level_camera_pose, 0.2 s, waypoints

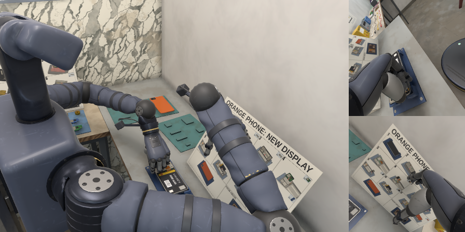R 149 513 649, 0 100 0, 78 0 63, 96, tips 15 -12 123, 21 106 124, 4 106 125, -13 107 122, -28 104 102. L -59 715 742, 0 100 0, -42 0 91, 0, tips 21 -44 80, 18 -46 124, 6 -43 74, -10 -40 66, -22 -39 60. Base. Camera 749, 1 54 84, 100 -2 0
R537628412500600500578500563096t500500500i500500500m500500500r500500500l500500500 L485679436500600500458500591000t500500500i500500500m500500500r500500500l500500500 B500500500

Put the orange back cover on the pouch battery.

Li500498500m500500501l500500501
